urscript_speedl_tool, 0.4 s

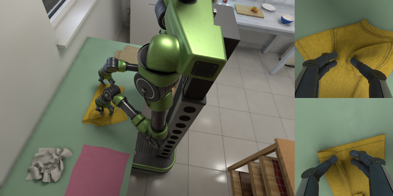R -198 1019 811, 6 100 -2, 95 -7 -31, 32, tips 0 -25 146, 12 24 147, -12 24 147. L -177 1018 581, 7 100 0, -100 7 3, 31, tips 0 25 146, 12 -24 147, -12 -24 147. Base. Camera 1190, 8 82 57, 100 -9 0

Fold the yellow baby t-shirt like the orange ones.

speedl(in_tool([0.008, 0.028, 0.002, -0.02, 0.00, 0.01]), a=5) # right
rq_move(190) # right
set_thumb([0.000, 0.000, 0.000]) # right
set_index([0.000, 0.000, 0.000]) # right
set_middle([0.000, 0.000, 0.000]) # right
speedl(in_tool([0.004, -0.041, 0.003, 0.01, 0.00, 0.00]), a=5) # left
rq_move(191) # left
set_thumb([0.000, 0.000, 0.000]) # left
set_index([0.000, 0.000, 0.000]) # left
set_middle([0.000, 0.000, 0.000]) # left
set_base([0.000, 0.000, 0.000])
